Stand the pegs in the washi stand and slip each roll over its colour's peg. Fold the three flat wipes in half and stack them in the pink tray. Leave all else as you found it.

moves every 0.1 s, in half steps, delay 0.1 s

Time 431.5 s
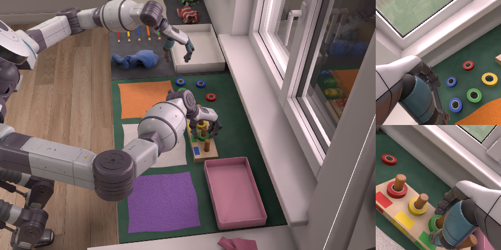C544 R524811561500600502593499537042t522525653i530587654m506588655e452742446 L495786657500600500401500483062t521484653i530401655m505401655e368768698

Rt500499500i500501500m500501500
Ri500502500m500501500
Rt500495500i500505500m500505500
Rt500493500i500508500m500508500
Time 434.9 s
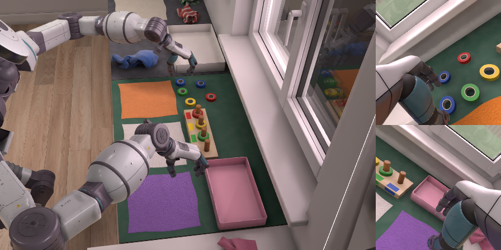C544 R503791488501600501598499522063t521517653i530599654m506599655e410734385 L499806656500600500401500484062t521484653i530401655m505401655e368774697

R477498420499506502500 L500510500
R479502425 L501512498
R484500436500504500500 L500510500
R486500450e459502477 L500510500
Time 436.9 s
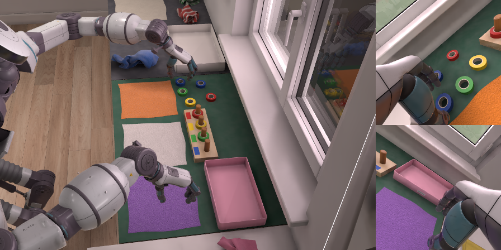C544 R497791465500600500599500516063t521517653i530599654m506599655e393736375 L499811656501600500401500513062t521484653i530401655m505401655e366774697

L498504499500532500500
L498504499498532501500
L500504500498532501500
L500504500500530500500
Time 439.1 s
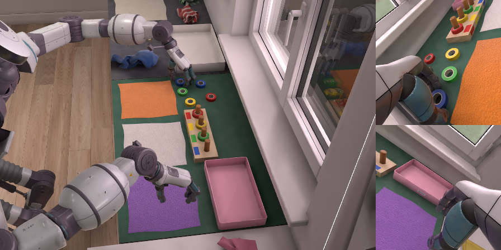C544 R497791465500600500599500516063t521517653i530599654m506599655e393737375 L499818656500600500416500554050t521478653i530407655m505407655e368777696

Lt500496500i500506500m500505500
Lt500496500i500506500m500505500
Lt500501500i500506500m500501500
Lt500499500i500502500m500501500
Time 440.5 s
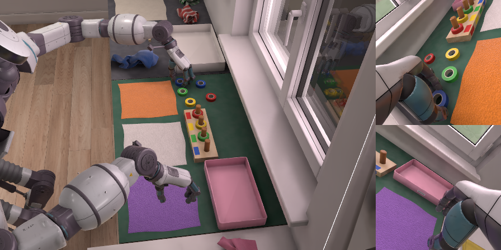C544 R497791465500600500599500516063t521517653i530599654m506599655e393737375 L499818656500600500416500554040t521474654i530415655m506413655e368776696

L500462500
L501448498
L506434487500498500500
L512428474499494502500t501489498
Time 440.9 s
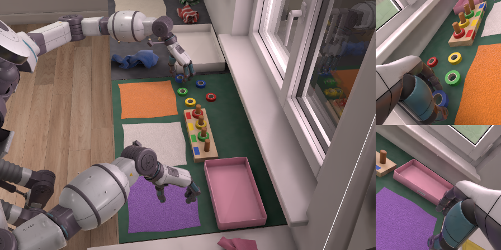C544 R497790465500600500599500516063t521517653i530599654m506599655e393737375 L499809656500600500416500554040t521474654i530415655m506413655e370774696

L517430459498490501500e532486491
L521440444498486499500e537488488
L523454432500486500500
L523468425500488500500t501488498
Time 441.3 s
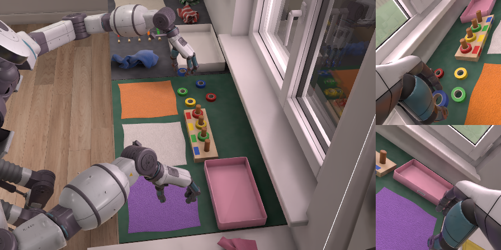C544 R497791465500600500599500516063t521517653i530599654m506599655e393737375 L503795646500600499412500547039t522474653i530415655m506413655e378772693

L523482419500490500500t501487497i499507498
L521494417500490500500t501485497i499508498m500505498
L519500416500492500500i499509498m500506498
L519500416501492498500i500509498
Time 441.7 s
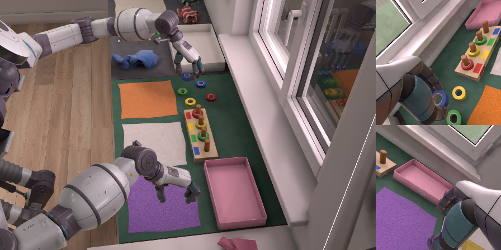C544 R497791465500600500599500516063t521517653i530599654m506599655e393737375 L507792628500600499408500540039t522473653i530415655m506413655e389775687

L518500414501492498500e548510467
L518500414500492500500e548508465
L520500414500492500500e549508463
L520502414500492500500
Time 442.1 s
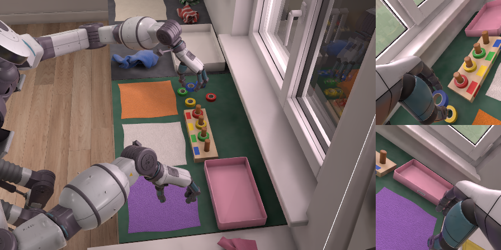C544 R497790465500600500599500516063t521517653i530599654m506599655e393736375 L511791610500600500406500534039t522473653i530415655m505413655e399777679

L520500414501492498500
L518500415501492498500
L518500415501492498500
L519498416500492500500
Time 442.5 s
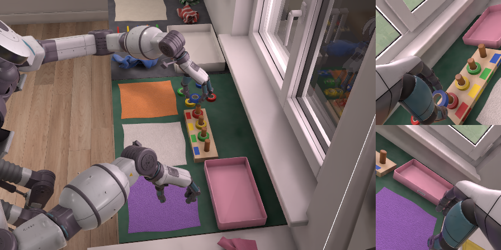C544 R497791465500600500599500516063t521517653i530599654m506599655e393736375 L516792592500600500404500528039t522473653i530415655m505413655e411780669

L520500414500492500500
L520500414500492500500e549500444
L518500414501492498500e547498443
L518500415501490498500e546500439
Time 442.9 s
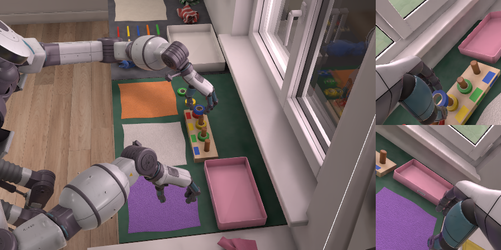C544 R497791465500600500599500516063t521517653i530599654m506599655e393736375 L520791574500600500403500522039t522473653i530415655m505413655e422780656

L518502414501492498500e545502436
L520500414501492498500e543498434
L519500416500492500500e542498431
L518500420500492500500e538498432
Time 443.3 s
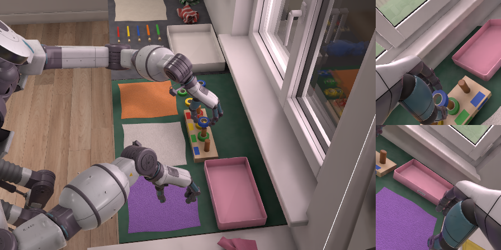C544 R497790465500600500599500516063t521517653i530599654m506599655e393737375 L524792555500600500401500516039t522473653i530415655m505413655e431780642

L515502429501492498500e531496440
L511506443501494498500
L506516468
L503522490
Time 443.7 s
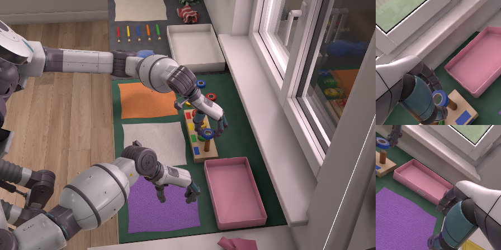C544 R497791464500600500599500516063t521517653i530599654m506599655e393736375 L527792541501600500401500511039t522473653i530415655m505413655e436780632

hold
L499504502
hold
hold
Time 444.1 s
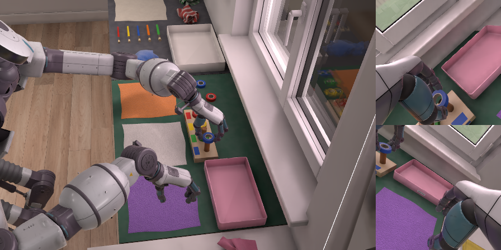C544 R497790465500600500599500516063t521517653i530599654m506599655e393736375 L527795541501600500401501511039t522473653i530415655m505413655e436781632

L498504499
L498510499
L498512499
L500512500
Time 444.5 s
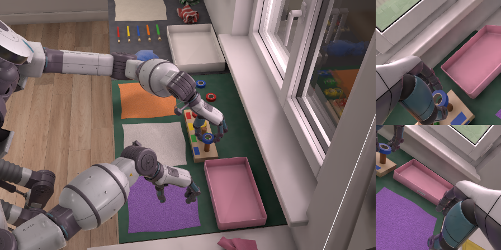C544 R497791465500600500599500516063t521517653i530599654m506599655e393736375 L527796541501600500401501511039t522473653i530415655m505413655e435782632

L499512502
L499514502
L500518500
L500520500
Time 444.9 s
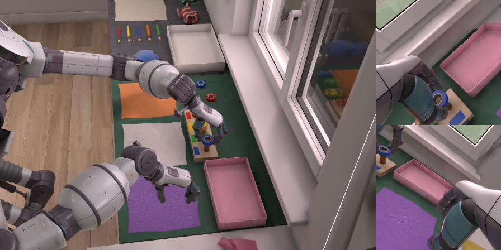C544 R497790465500600500599500516063t521517653i530599654m506599655e393736375 L527799541501600500401501511039t522473653i530415655m505413655e435784632

L500524500
L500526500
L500528500
L500528500
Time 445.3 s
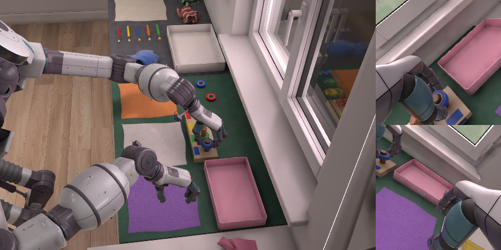C544 R497791465500600500599500516063t521517653i530599654m506599655e393736375 L527804541501600500401501511039t522473653i530415655m505413655e433787632

L500524500e494508505
L500520500e497504503
L500514500e498504501
L499512498e498506499
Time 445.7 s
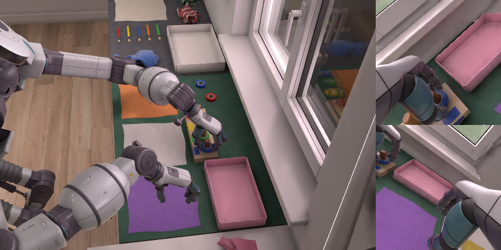C544 R497790465500600500599500516063t521517653i530599654m506599655e393736375 L527809541501600500401501511039t522473653i530415655m505413655e432788633

hold
L500502500
hold
hold
Lt501489498i500507498m500504499
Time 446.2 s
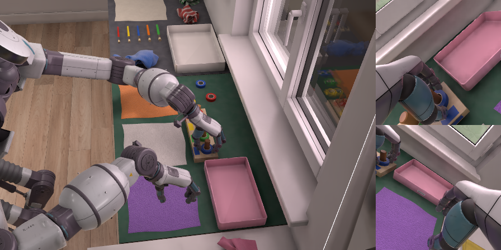C544 R497790465500600500599500516063t521517653i530599654m506599655e393737375 L527810541501600500401501511039t522473653i530415655m505413655e432789633

Lt500496500i500502500m500501500
Lt500501500i500499500m500499500
hold
Lt500501500i500499500m500499500
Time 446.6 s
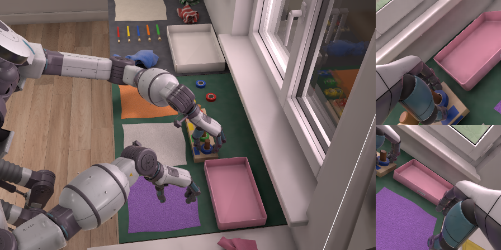C544 R497791465500600500599500516063t521517653i530599654m506599655e393737375 L527810541501600500401501511043t522476653i530413655m505412655e432789633

Li500499500m500499500
Lt500503500i500497500m500497500
Lt500506500i500492500m500493500
Lt500508500i500489500m500491500
Lm500492500
Lt500502500
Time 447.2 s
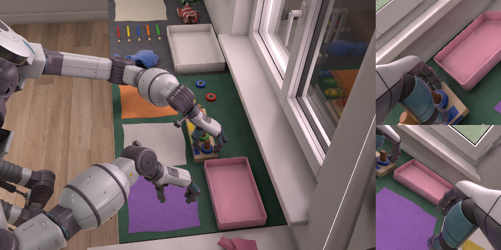C544 R497791465500600500599500516063t521517653i530599654m506599655e393737375 L527810541501600500401501511058t521482653i530403655m505403655e432789633

hold
hold
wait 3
L500490500
L500478500
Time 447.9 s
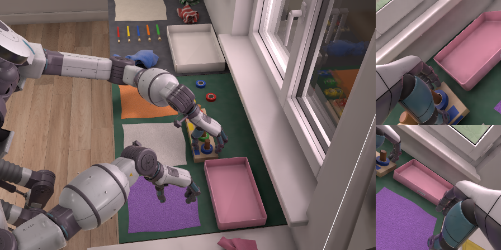C544 R497791465500600500599500516063t521517653i530599654m506599655e393737375 L527810541501600500401501511062t521483653i530401655m505400655e432788633

L500462500
L500448500
L499434502
L499428510e513460506
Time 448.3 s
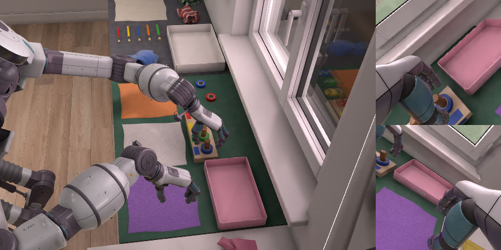C544 R497791465500600500599500516063t521517653i530599654m506599655e393737375 L527799541501600500401501511062t521483653i530401655m505400655e435784632

L495446538500498500500
L487472569500496500500
L482492585499496502500
L484498587499496502500
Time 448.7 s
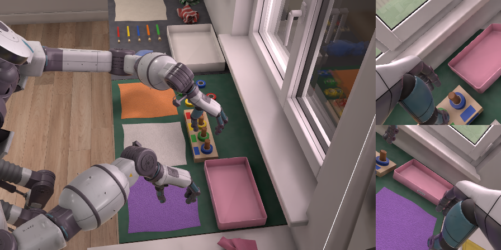C544 R497791465500600500599500516063t521517653i530599654m506599655e393737375 L524791553501600500400501509062t521483653i530401655m505400655e431781641

L484500585e462498564
L484500585500498500500e459494565
L484500587500496500500
L484502585
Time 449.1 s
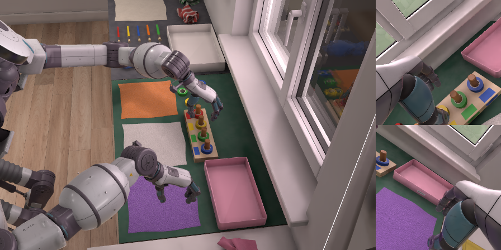C544 R497790465500600500599500516063t521517653i530599654m506599655e393736375 L521792572501600500400501507062t521483653i530401655m505400655e422781655

L484500585501496502500
L484500585501496502500
L484498585500496500500e454490555
L484500587500496500500
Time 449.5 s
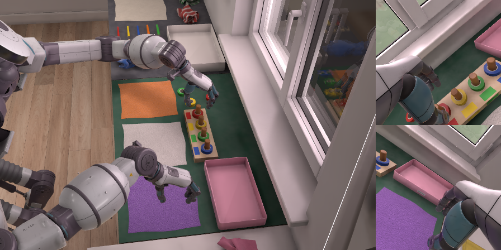C544 R497791465500600500599500516063t521517653i530599654m506599655e393736375 L517791590501600500400501504062t521483653i530401655m505400655e413780666

L482500586
L482502585499498502500
L485506583499496502500
L484516579
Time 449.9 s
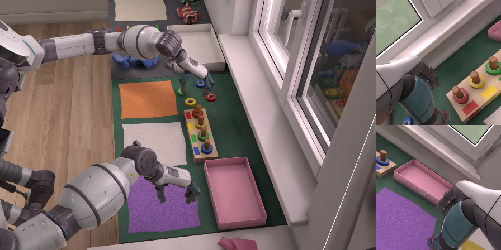C544 R497790465500600500599500516063t521517653i530599654m506599655e393736375 L514792608500600500400500502062t521483653i530401655m505400655e402779677

L483538564e448500539
L485560543501500498500e453508532
L490566524
L496560513
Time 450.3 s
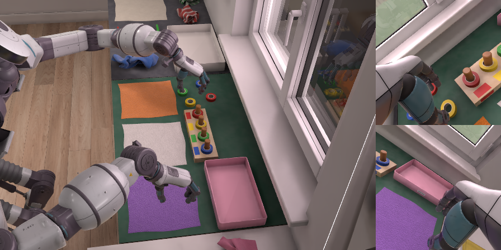C544 R497791465500600500599500516063t521517653i530599654m506599655e393737375 L511803619501600500400501501062t521483653i530401655m505400655e392781683

L500542506
L502530501
hold
L500506500
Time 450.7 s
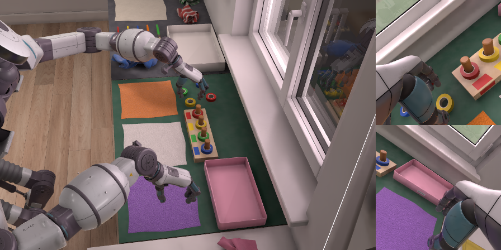C544 R497790465500600500599500516063t521517653i530599654m506599655e393737375 L511810619501600500400501501062t521483653i530401655m505400655e391783683

L500500500
hold
L500500500
L502508501500502500500
L502516499499502502500
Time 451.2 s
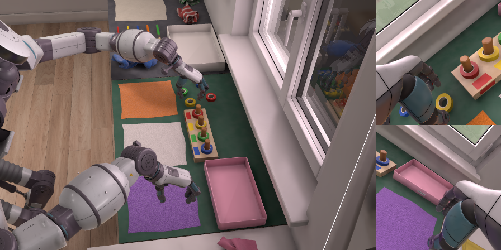C544 R497790465500600500599500516063t521517653i530599654m506599655e393737375 L511810619501600500400501502062t521483653i530401655m505400655e390783683

L502520499
L502518501
L500518500
L500518500
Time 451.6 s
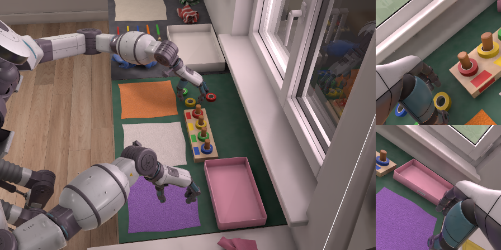C544 R497791465500600500599500516063t521517653i530599654m506599655e393737375 L511814619500600500400500502062t521483653i530401655m505400655e390785682

L500520500
L500518500
hold
L500502500
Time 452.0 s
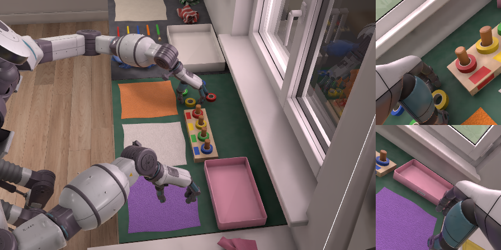C544 R497791465500600500599500516063t521517653i530599654m506599655e393737375 L511818619500600499400500502062t521483653i530401655m505400655e390786682

Lm501500500
hold
Lt500497500i499502500m501502500
Lt500495500i499505500m500505500
Lt500495500i500506500m500505500
Lt500496500i500506500m500506500
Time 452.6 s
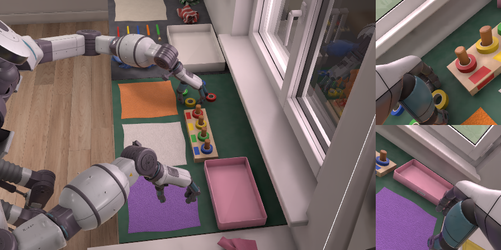C544 R497791465500600500599500516063t521517653i530599654m506599655e393737375 L511818619500600499400500502056t522480653i530404655m506404655e390786682

Lt500496500i500506500m500506500
Lt500496500i500506500m500506500
Lt500496500i500507500m500506500
Lt500496500i500507500m500506500
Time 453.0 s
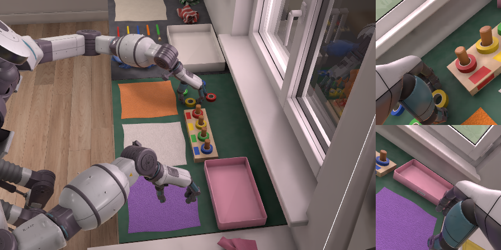C544 R497791465500600500599500516063t521517653i530599654m506599655e393737375 L511818619500600499400500502044t522475653i530411655m506411655e390786682

Lt499500500i500507500m500501500
Lt500496499i500504499m500501499
Lt500490498i500506498m500502499
Lt501484497i500508497m500504498
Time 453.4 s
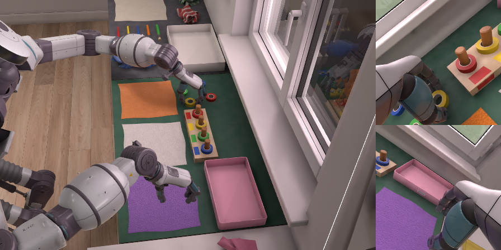C544 R497791465500600500599500516063t521517653i530599654m506599655e393737375 L511818619500600499400500502041t521475653i530414655m506413655e389786682

Li500509497m500505498
Lt501485498i500510498m500506499
Lt501485497
hold
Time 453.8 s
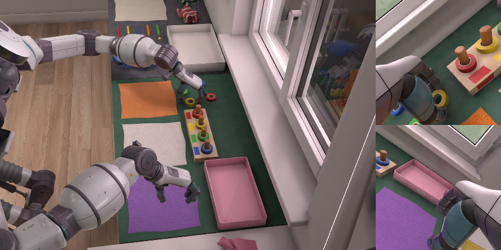C544 R497791465500600500599500516063t521517653i530599654m506599655e393737375 L511818619500600500400500502039t521474653i530415655m506414655e390786682

hold
L500490500
L500480500
L500464500
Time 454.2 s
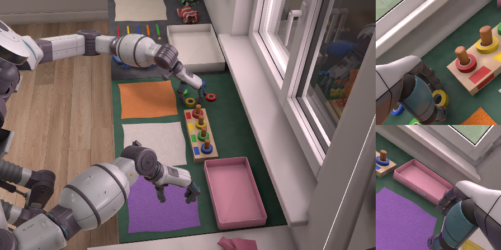C544 R497791465500600500599500516063t521517653i530599654m506599655e393737375 L511816619500600500400500502039t522474653i530415655m506413655e390785682

L501450498e512478502
L501436496e516472501
L502426494e522472496
L505422485502498501500e531474488
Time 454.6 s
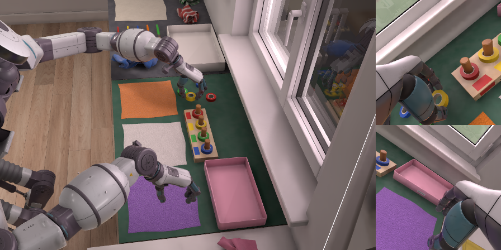C544 R497790465500600500599500516063t521517653i530599654m506599655e393737375 L511805619500600500400500502039t522473653i530415655m506413655e393780682

L509426471e539476481
L514450448
L518476428500502500500
L518494420
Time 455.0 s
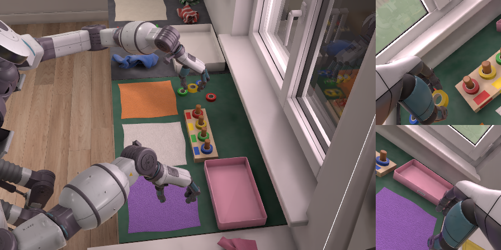C544 R497790465500600500599500516063t521517653i530599654m506599655e393736375 L513792611500600500400500501039t522473653i530415655m506413655e402778676

L519498418500502500500
L519502416500504500500
L519502418e548502452
L518502420500502500500e546498453
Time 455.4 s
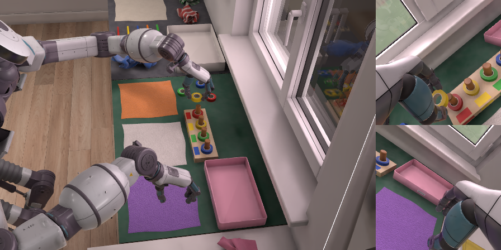C544 R497790465500600500599500516063t521517653i530599654m506599655e393736375 L518792593500600500400500504039t522473653i530415655m506413655e413780666

L518502422500502500500
L514504433
L511510449501502498500
L507516471
